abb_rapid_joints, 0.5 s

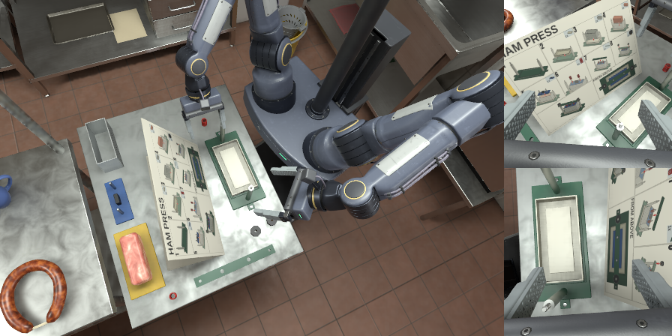R joints -22 10 -17 124 11 40 101, 366 -123 227, 11 41 -90, 97 -26 0, 92. L joints -1 -11 -9 122 34 50 85, 384 167 367, 44 -65 -62, -87 -49 -11, 110. Torso joints 576. Base. Camera 614 276 1102, -30 -23 -93, -78 62 10
T_ROB_R: MoveAbsJ [-21.8,9.8,-17.4,124.0,10.6,40.5,100.7], vmax, fine, tool0;
T_ROB_R: g_MoveTo 91.7;
T_ROB_L: MoveAbsJ [-1.5,-11.4,-9.0,121.6,34.2,49.6,85.5], vmax, fine, tool0;
T_ROB_L: g_MoveTo 110.0;
Set_torso [576.1];
Set_base [0.0,0.0,0.0];

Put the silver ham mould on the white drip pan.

T_ROB_R: MoveAbsJ [-13.2,11.9,-21.7,99.9,10.5,63.8,91.6], vmax, fine, tool0;
T_ROB_R: g_MoveTo 91.8;
T_ROB_L: MoveAbsJ [-1.5,-11.4,-9.0,121.6,34.2,49.6,85.6], vmax, fine, tool0;
Set_base [-0.2,0.2,0.0];
